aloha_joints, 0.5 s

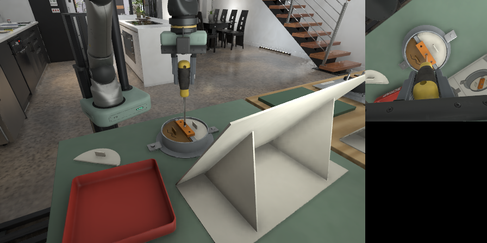R joints 9 26 17 71 -7 83 52, 601 15 205, 1 0 -100, 71 71 1, 33. Torso joints 417. Base. Camera 981 -338 388, -63 57 -52, 68 74 -1
[0.163, 0.456, 0.291, 1.247, -0.128, 1.447, 0.901, 0.30, 0.417, 0.000, 0.000, 0.000]

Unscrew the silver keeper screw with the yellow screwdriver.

[0.310, 0.495, 0.529, 1.239, -0.244, 1.471, -0.205, 0.21, 0.417, 0.000, 0.000, 0.000]
